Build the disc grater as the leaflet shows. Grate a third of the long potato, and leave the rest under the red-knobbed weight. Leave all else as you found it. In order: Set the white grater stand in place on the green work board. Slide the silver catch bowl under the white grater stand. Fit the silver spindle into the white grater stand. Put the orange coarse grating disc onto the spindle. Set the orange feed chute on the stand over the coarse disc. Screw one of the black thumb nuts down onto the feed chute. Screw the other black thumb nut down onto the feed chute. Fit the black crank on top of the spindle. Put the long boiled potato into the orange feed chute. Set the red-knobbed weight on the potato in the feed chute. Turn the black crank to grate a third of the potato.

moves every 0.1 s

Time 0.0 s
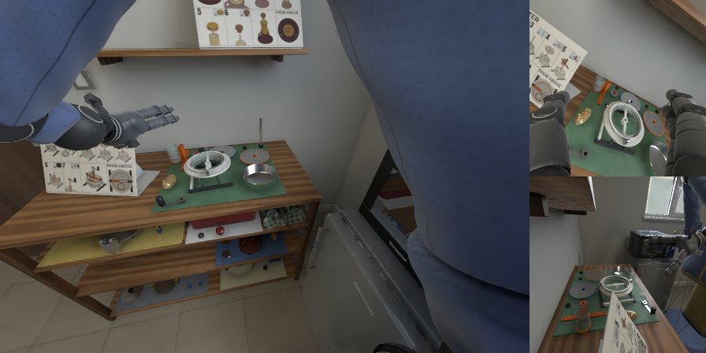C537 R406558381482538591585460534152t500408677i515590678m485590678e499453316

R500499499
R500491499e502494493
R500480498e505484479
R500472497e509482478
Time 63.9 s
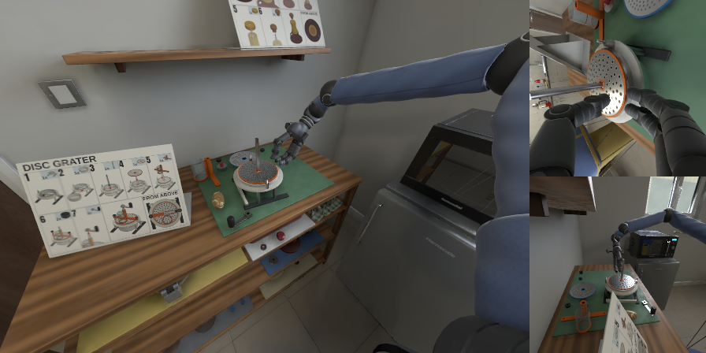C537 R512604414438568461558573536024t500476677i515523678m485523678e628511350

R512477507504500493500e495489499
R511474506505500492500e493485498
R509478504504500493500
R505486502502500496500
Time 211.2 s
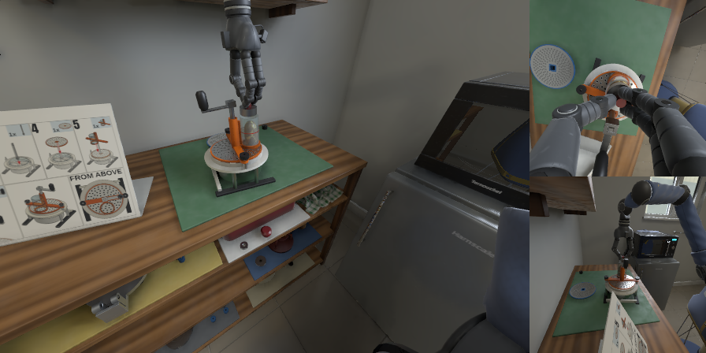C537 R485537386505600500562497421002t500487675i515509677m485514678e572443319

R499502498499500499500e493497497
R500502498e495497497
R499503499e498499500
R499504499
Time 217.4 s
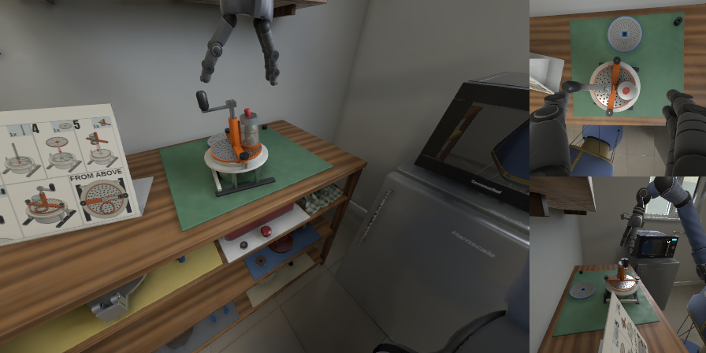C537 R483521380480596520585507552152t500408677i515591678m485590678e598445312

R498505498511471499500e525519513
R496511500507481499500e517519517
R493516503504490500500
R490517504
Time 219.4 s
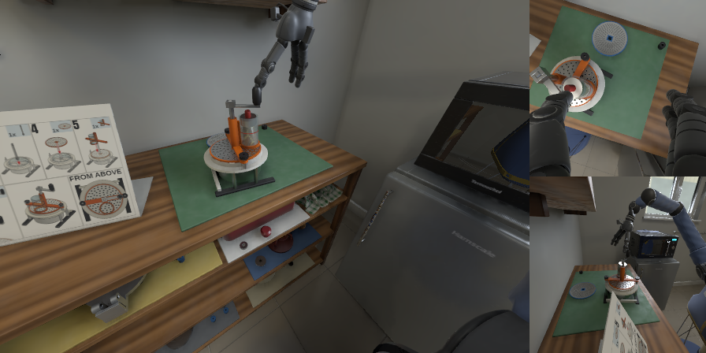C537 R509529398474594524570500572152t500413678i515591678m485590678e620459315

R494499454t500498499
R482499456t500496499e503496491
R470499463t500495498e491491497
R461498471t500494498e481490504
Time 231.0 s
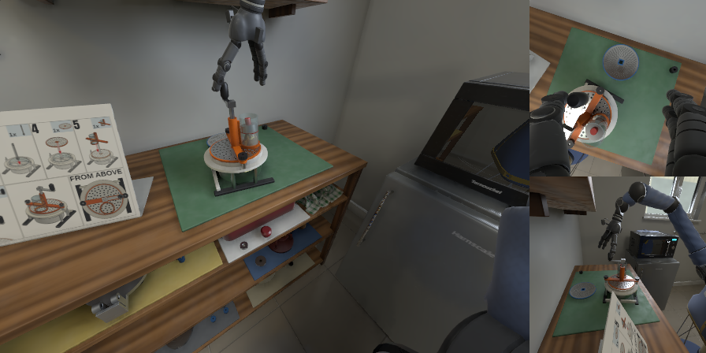C537 R478529410475594523569500572152t500407676i515591678m485590678e592455329

Rt500504502
R499499500
hold
hold
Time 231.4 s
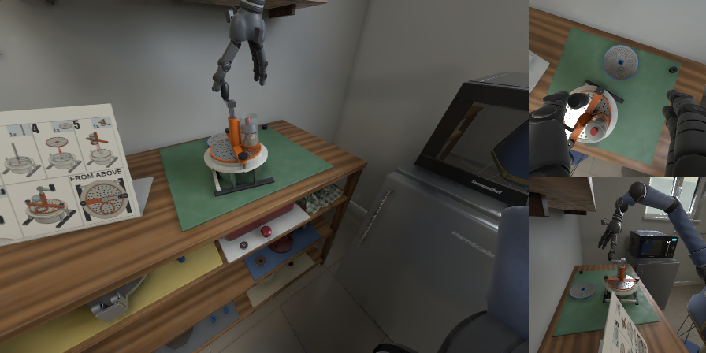C537 R478529411475594524569500572152t500408677i515591678m485590678e592455329

hold
hold
hold
hold
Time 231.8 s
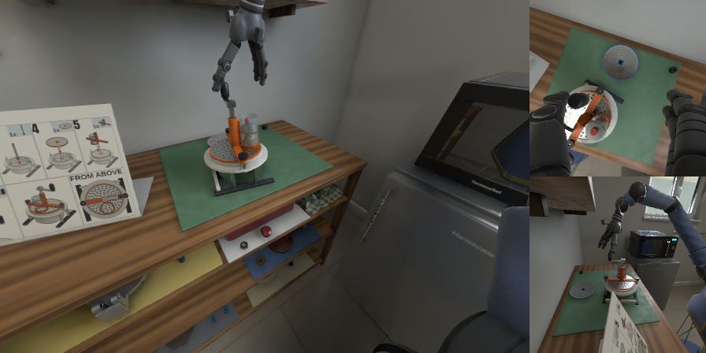C537 R478529411475594524569500572152t500408677i515591678m485590678e592455329

hold
hold
hold
hold
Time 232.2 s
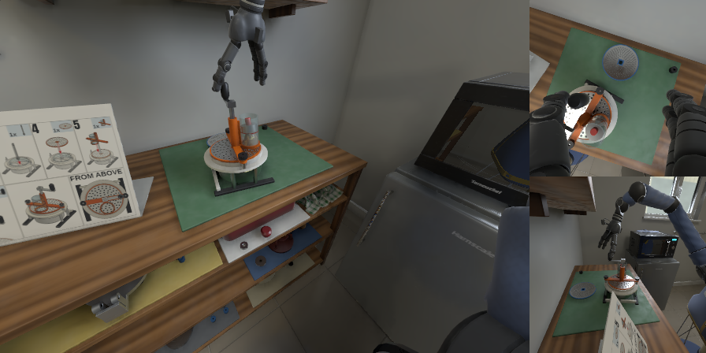C537 R478529411475594524569500572152t500408677i515591678m485590678e592455329

hold
hold
hold
Rt500502501
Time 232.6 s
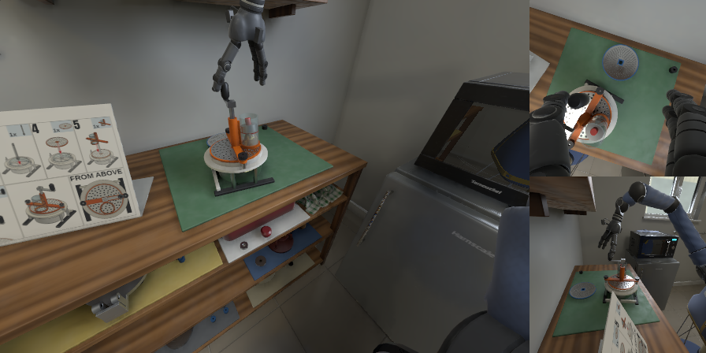C537 R478529411475594524569500572152t500408677i515591678m485590678e592455329

hold
hold
hold
hold
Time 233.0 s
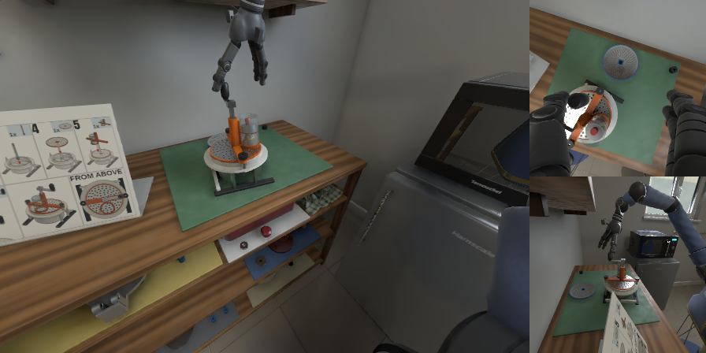C537 R478529411475594524569500572152t500408677i515591678m485590678e592455329

hold
hold
hold
hold
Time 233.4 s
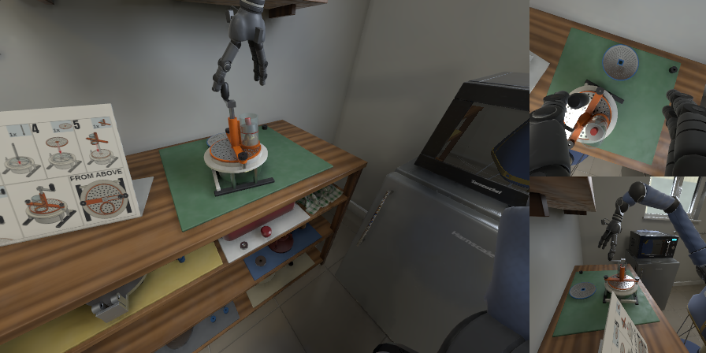C537 R478529411475594524569500572152t500408677i515591678m485590678e592455329

hold
hold
hold
hold
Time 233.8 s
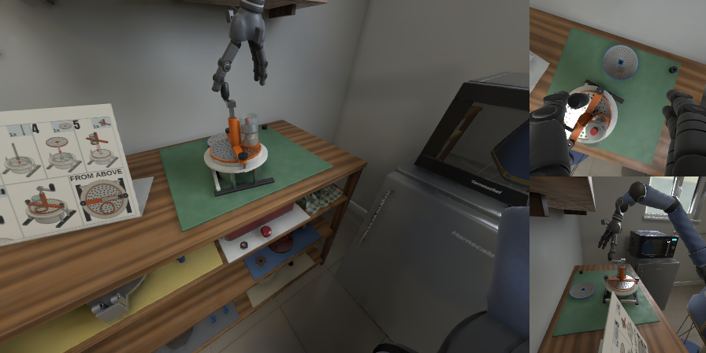C537 R478529411475594524569500572152t500408677i515591678m485590678e592455329

R496493495
R493486491
R495477487t500501500
R501470482t500499499
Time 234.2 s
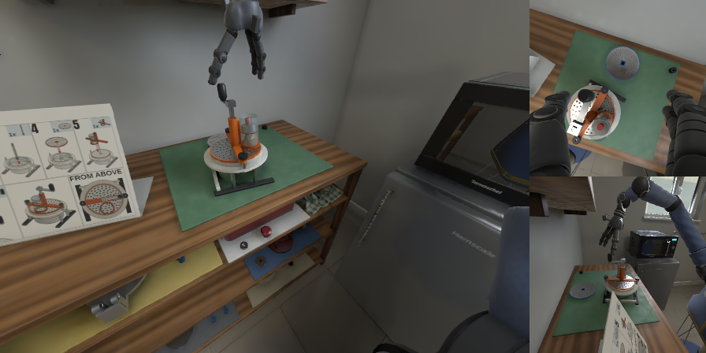C537 R477522407475594524569500572152t500410677i515591678m485590678e591453326

R513470470t500498499
R523474459
R526477456e531494472
R524480458e528494473
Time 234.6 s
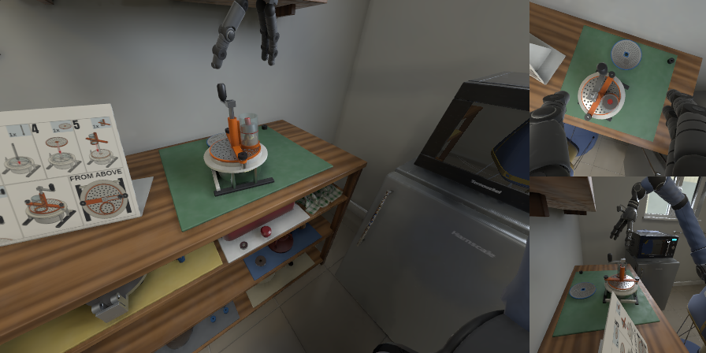C537 R486511390475594525569499572152t500408677i515591678m485590678e601449315

R516485467e520497480
R510489479
R504495490
R501498496
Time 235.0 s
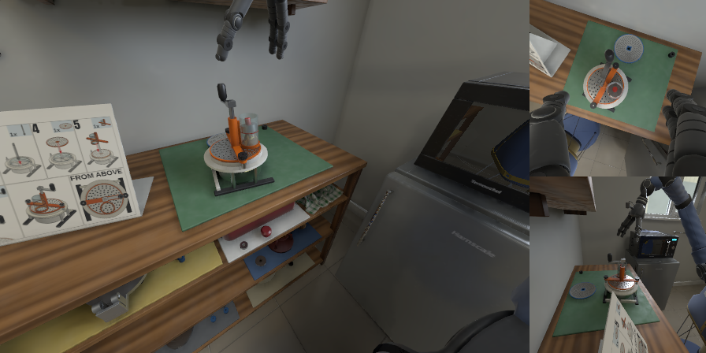C537 R491508383475594524569500572152t500408676i515591678m485590678e608448308

hold
hold
hold
hold
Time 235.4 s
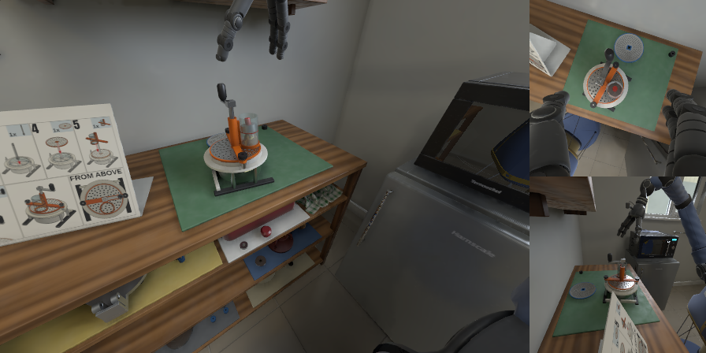C537 R491508382475594524569500572152t500408676i515591678m485590678e608448308

hold
hold
hold
hold
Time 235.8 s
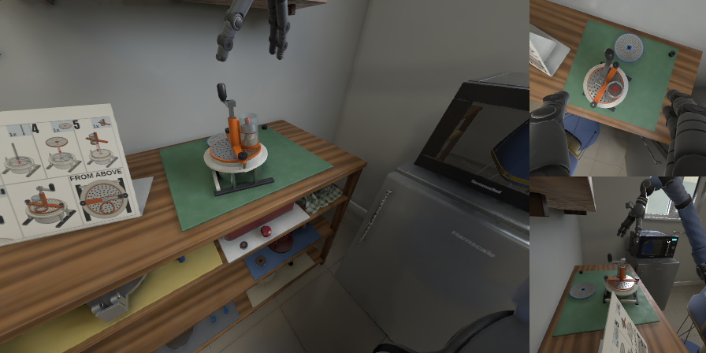C537 R491508382475594524569500572152t500408676i515591678m485590678e608448308

done
